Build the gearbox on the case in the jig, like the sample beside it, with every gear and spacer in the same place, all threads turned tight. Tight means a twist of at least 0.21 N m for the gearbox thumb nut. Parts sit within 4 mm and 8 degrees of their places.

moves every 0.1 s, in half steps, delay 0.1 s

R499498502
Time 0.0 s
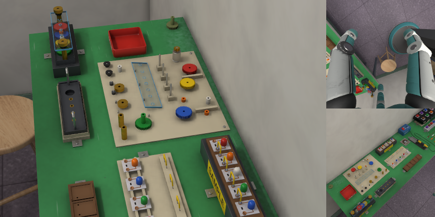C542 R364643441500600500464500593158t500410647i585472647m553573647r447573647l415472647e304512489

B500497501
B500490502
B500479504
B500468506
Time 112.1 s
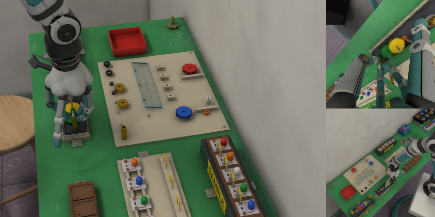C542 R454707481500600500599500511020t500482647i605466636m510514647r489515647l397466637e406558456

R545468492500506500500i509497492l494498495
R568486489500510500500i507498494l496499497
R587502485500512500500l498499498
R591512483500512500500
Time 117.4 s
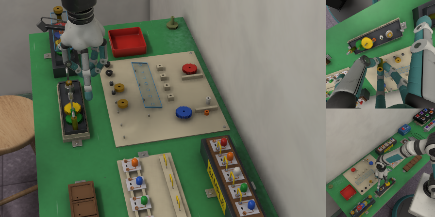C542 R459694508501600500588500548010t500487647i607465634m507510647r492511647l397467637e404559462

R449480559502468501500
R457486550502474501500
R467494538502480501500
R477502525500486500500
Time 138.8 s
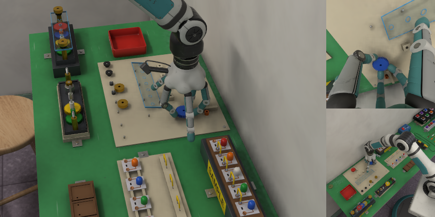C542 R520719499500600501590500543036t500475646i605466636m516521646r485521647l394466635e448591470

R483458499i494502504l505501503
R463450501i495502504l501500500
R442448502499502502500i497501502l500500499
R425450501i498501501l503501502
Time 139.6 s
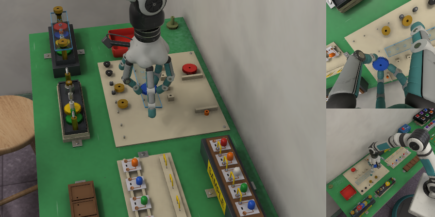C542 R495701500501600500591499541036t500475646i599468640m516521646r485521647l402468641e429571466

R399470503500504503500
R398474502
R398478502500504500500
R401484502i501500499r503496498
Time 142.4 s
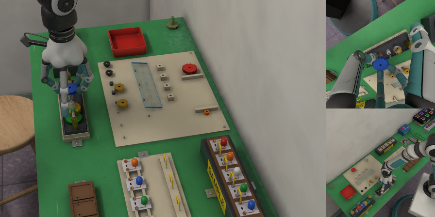C542 R449705502500600500593500536036t500475647i597468640m515521646r484521647l403468641e404559463

R498516499
R500522497
R500526497m499497499
R498526499
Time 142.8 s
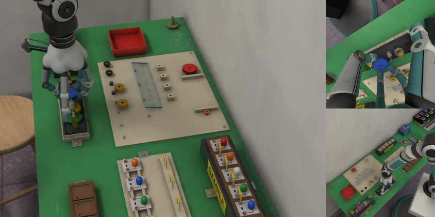C542 R449709502500600500593500536036t500475647i597468640m515521646r484521647l403468641e406560465

R498518499
R500510497
R500504497
hold
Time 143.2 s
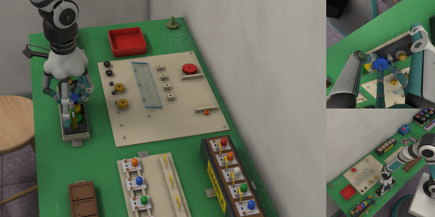C542 R449713502500600500593500536036t500475647i597468640m515521646r484521647l403468641e410562468

hold
Rt500503498m499498499r502497498
R500498497500502500500t500501500m500499500r501499500
Rt500499500m500501500r500501500
R501498498500502500500m500501500r499501500
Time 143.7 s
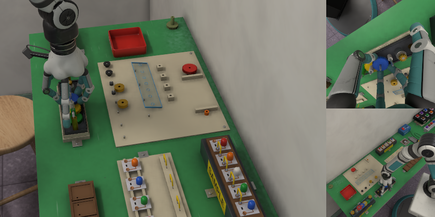C542 R449713502500600500593500536036t500474647i597468640m515521646r484521647l403468641e410562468

R500492497t500499500m501501500
R500484497t500499500m501501500r499501500
R504468498t500497500m502503500r498502500
R514458499500502500500t500494500i505498497m504505500r496505500l495498497
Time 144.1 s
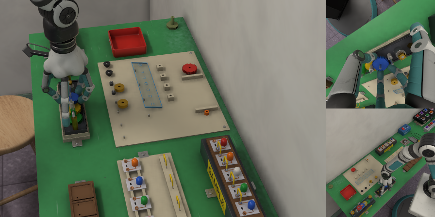C542 R449712502500600500594500535039t500473647i597468640m516522647r483522647l403468641e409562467

R537458496500506500500i509497494m503504500r497504500l490497493
R561466495500508500500t500497499i512496492l489497492
R585476494500512500500i510497493l492497493
R600484494501514498500i506498495l494498494
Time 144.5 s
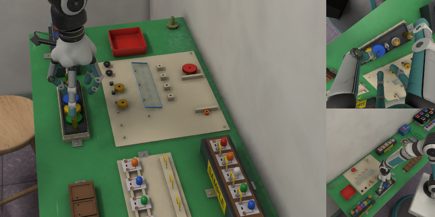C542 R456703502500600500595500531050t500467647i606466635m519526647r480526647l394466635e407560463

R606490493501514498500i503499497
R606494493501514498500i502499498l498499498
R606500493500516497500i503499497l495498496
R606504493500516497500
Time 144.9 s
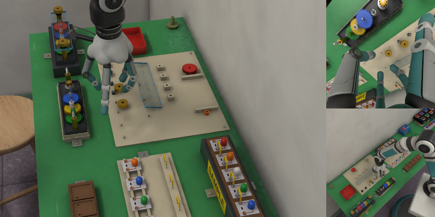C542 R479701501500600501598500521050t500467646i610464632m520527647r480526647l392465634e418565465

R605506495500516497500
R605508495501514498500
R605512495501514498500
R603516493500516497500
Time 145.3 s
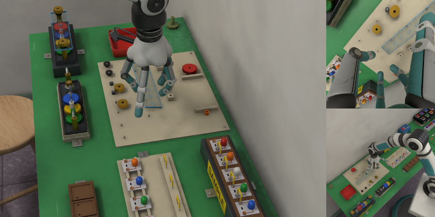C542 R502703500501600501600499510050t500467646i611464631m520527647r480526647l388463630e432573467

R599518492501514496500
R592520495501512496500
R576522495500510497500
R557524497501508498500
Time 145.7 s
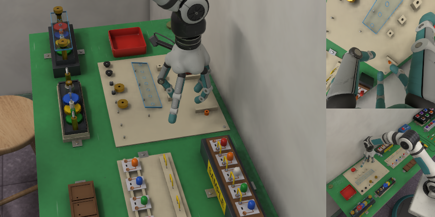C542 R526708499502600501600498498050t500467646i611464631m520527647r480526647l388463629e447589469

R537522496501506498500
R520520498500504497500
R508514499
R502508501
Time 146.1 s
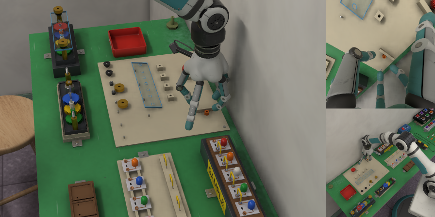C542 R534712499503600501600497494050t500467646i611464631m520527647r480526647l388463629e451594469

R498502499
hold
hold
hold
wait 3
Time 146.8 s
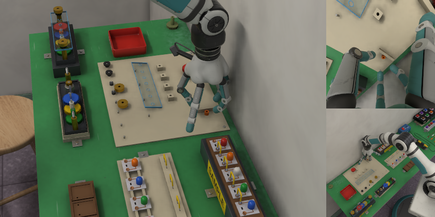C542 R534714499503600501600497494050t500467646i611464631m520527647r480526647l388463629e452595469

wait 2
Rt500503500m498497500r503497500
R498498499500502500500t500506500m496494500r505494500
Rt500509500m494492500r507492500
R497498500501502498500t500511500m493491500r507491499
Rt500510500m497496500r504495499
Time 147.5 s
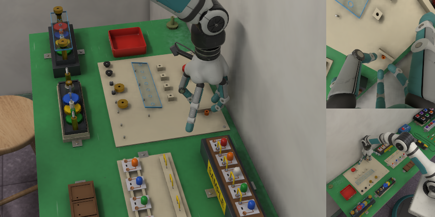C542 R534714499503600500600497493035t500474646i611464631m515521647r485520647l388463629e452595469

R498498499500502500500t500504500m497495499r503495499
R501500498500500500500m499498500r501499500
R501506498500496500500t500503498i500501500m497496498r502497498l503501502
R503516500t500501500i502500498m499499500r500499500l499500500
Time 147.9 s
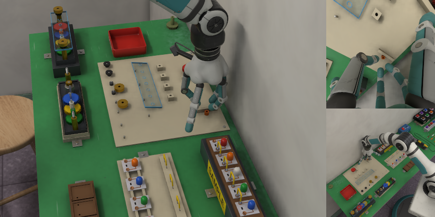C542 R534714499504600501600496493023t500481646i611464631m512516647r489515646l388463629e452595469

R507524501l499500499
R507528501t500502499i501499498m498498499r501498499l501501502
R506526499t500503499i499500501r502497499l505502504
R501520498t500499500i504498496m500501500r500501500l499500499
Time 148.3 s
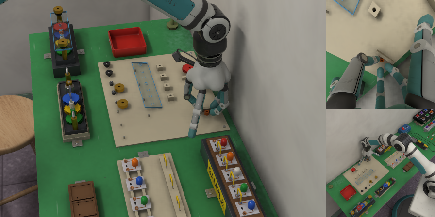C542 R536719499503600501600497494018t500483645i608465633m510514646r490514645l389464630e454599470

R500510500t500501500i504499497m499499500r501500500l500500499
R500504500t500502499i500500499m499498499r501499499l503501503
Ri497501503m499498499l504501504
Ri494502505l505501504
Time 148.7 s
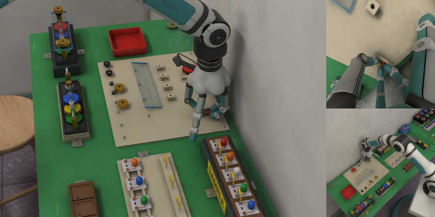C542 R536722500504600501600496494015t500485645i609465633m508513645r491513645l391465632e455601470

Ri494502505l506502505
Rl505502504
Rt500498501i497501502m501501501r499501501l505502503
Ri499500500l501500500
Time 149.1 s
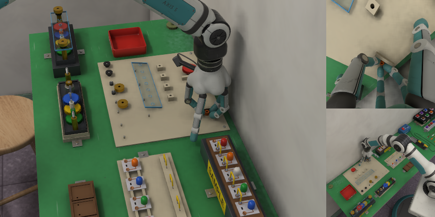C542 R536722500504600501600496494014t500485645i603467638m508512645r491512645l398467638e455601470

Ri501500499
Rl497499498
Ri502499498l497499498
Ri502499499
Ri502499499
Rl499500499
Ri501500499
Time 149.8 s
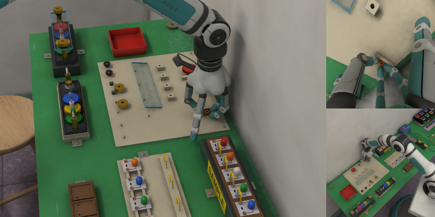C542 R536722500504600501600496494016t500484645i606466636m509513645r490513645l396466636e455601470

Ri502499498
Ri501500499
Ri499500500
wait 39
R498496496
R499496492
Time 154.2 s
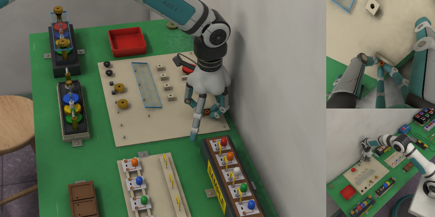C542 R536722500504600501600496494016t500484645i605466635m509513645r490513645l395466635e455601470

R502496488
R503498487
R502498488t500501501i508498494m500499501r500500501l492497494
R500498490t500503501m499497501r501498501
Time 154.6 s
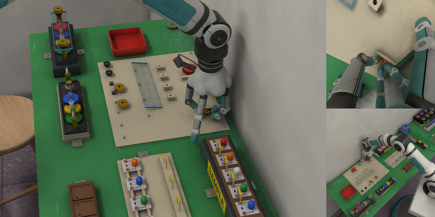C542 R537722497504600501600496494017t500484645i605465635m509513646r490513645l395466635e455600469

Rm498497501r502498501
R498498496t500504500m497496500r503497500
Rt500505500m497496500r503496500
Rm497495500r503496500
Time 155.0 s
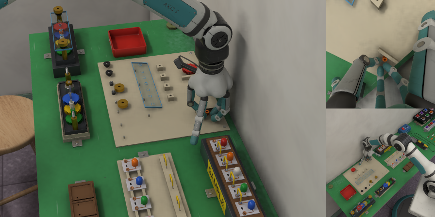C542 R537722497504600501600496494011t500487646i613463629m508510647r492511647l388463630e455600469

Rt500505500m496495500r503496500
Rt500497500m499500500r500501499
Rt500493500m503506499r498504499
Rt500491500m505509500r497506499
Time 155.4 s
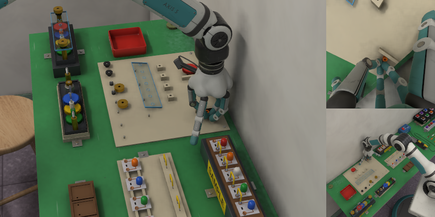C542 R537722496504600501600496494003t500491647i613463629m506507648r493508647l388463630e455600469

Rm503506499
hold
hold
hold
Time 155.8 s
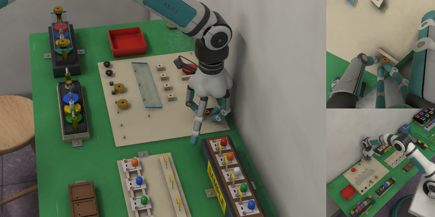C542 R537722496504600501600496494018t500482646i613463629m510514646r490514646l388463630e455600469

R497498503500500503500
R497498507499500504500
R498498509499500504500
R498500509499500504500
hold
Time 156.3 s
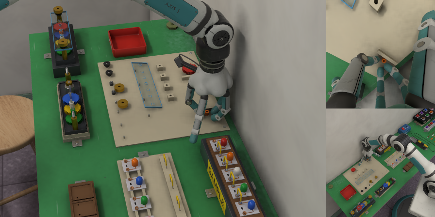C542 R536722498501600500600499494019t500482647i613463629m510514646r490514646l388463630e456602470

R497500500
R498500499
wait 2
R497498500
R497496503
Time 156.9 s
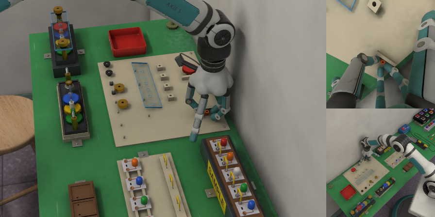C542 R536722499500600500600500494019t500483646i613463629m510514646r490514646l388463630e456603470

R498496506
hold
R497498500
Rm501500500
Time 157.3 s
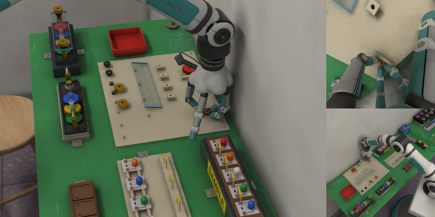C542 R536722499500600500600500494019t500483646i613463629m509514646r490514646l388463630e456603470

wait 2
Rt500503500m499497500r502498500
Rt500505500m498496500r503497500
Rt500505500r503496500
Rt500505500m498496500r503496500
Rt500501500m500499500r503496500
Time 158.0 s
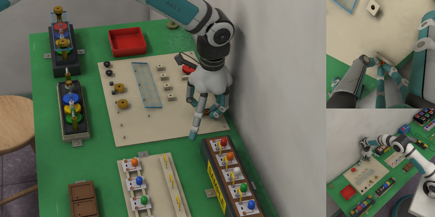C542 R536722500500600500600500494012t500487647i613463629m508511646r492512647l388463630e456602470

Rt500499500m501500500r503496500
Rr503495500
Rr504494502
Rt500503499m499498499r504496501
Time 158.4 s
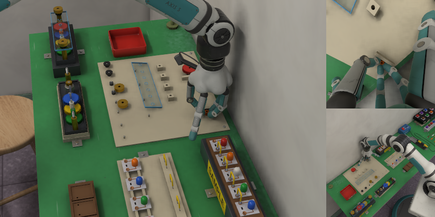C542 R536722500500600500600500494009t500486647i613463629m508511647r494507647l388463630e456602470

Rt500504499i498500502m498497499r502499497l501500501
Rt500504499i497501503l502501502
Ri497501503
Ri497501502m498498499l502501502
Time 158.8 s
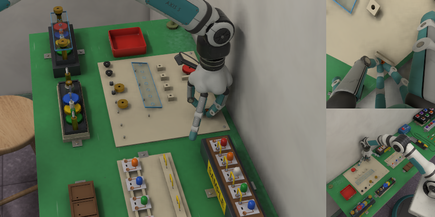C542 R536722499500600500600500494004t500489646i612464630m508510647r496504647l389464631e456602470

hold
Ri499500501
Rt500501500m499499500r501500500
R498500499t500499500i501500500m500499500r500499500l499500499
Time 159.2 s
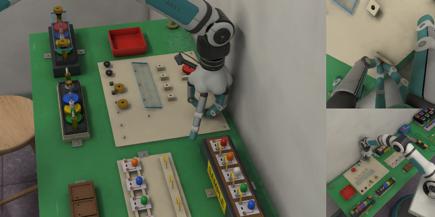C542 R536722500500600500600500494004t500490646i609465633m508511647r496504646l391465633e456602470

Rm501500500r500501500
Rt500499500m501501500r499501500
Rt500499500r499502500
Rt500498500m501502500r499502500
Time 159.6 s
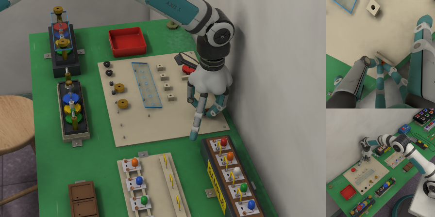C542 R536722499500600500600500494006t500489646i608465634m508512647r495505646l392465634e456603470

Rt500494500m504505500r497505500
Ri503499497m504505499r496507500l497499497
Rt500497500m505505499l496498496
Ri504499496r498505501
Rm504502501r499503501
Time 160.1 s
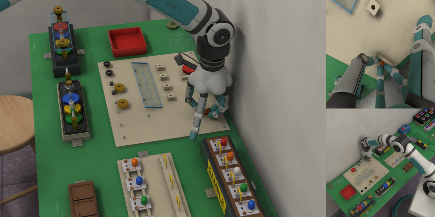C542 R536722499500600500600500494017t500483646i608465634m510515645r491511646l392465634e456603470

Ri502499498l496499496
Ri502499498m504501502
Rm504501502
Rm504500502l498499498
Rm504500502
Ri504499496m504500502
Rm504500502l496499496
hold
R496500499
R493500499m505500502
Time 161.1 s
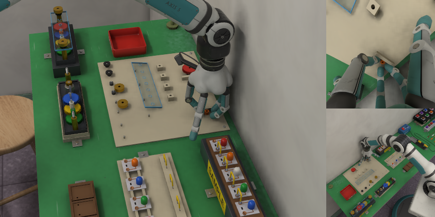C542 R536722499500600500600500494019t500483646i608465634m511516647r491513647l391464632e456602470

R488500498m505499501
R484500497
R480500496500500500500i504498497m504497500
R480500496500502500500
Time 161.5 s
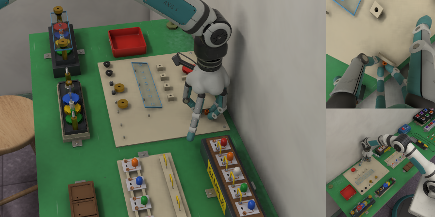C542 R534722499500600500600500494020t500483646i608465634m511518648r491513647l391464632e455601470

R481500498500508500500i504499496m504496500
R482500501500518500500i503499497
R482500501500524503500m504496499
R482500501500528503500
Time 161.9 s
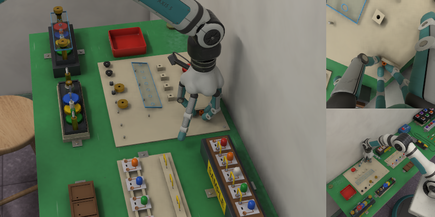C542 R530722499500600500598500482020t500483646i612464630m512517648r491513647l391464632e453598470

R482500501500530500500m503496499
R483500502500528500500
R486500501500522500500m502496499
R487500500500514500500m501496499
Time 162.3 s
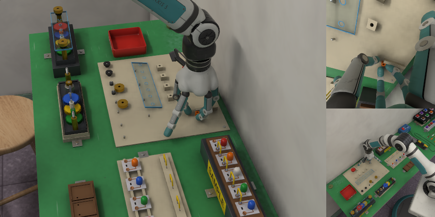C542 R528722499500600500593500464020t500483646i612463629m513516647r491513647l391464632e452596470

hold
R498500499m500495499
R503500500
hold
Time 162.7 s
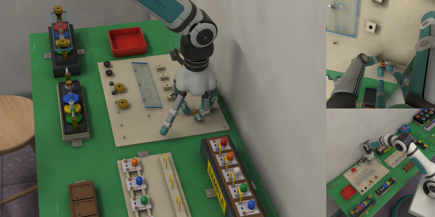C542 R527722499501600500592499460020t500483646i612463629m512515647r491513647l391464632e452596470

R500498500
R500498500m501497499
hold
hold
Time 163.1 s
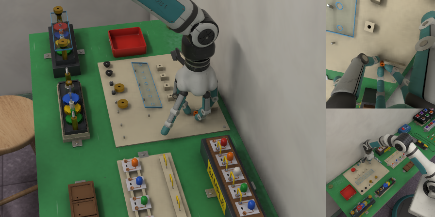C542 R527722499500600500592500460018t500483646i612463629m511514646r491513646l391464632e452596470

hold
Rm501498499
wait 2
R500498500t500503500m498497500r502497500
R502498501t500505500r503496500
R502498501m497497500r503496500
Rt500505500m497496500r503496500
Rt500505500m498495500r500499500
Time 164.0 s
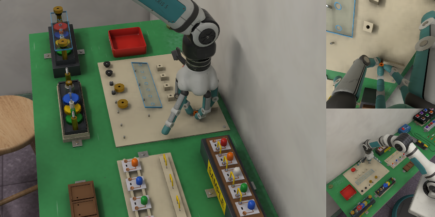C542 R528722500500600500592500460012t500487646i612463629m508513647r492510647l391464632e452597471

Rt500500499m497495500
Rt500502498i499500501m499497498r503497498l497499497
Ri497501503l499500499
Ri495502504
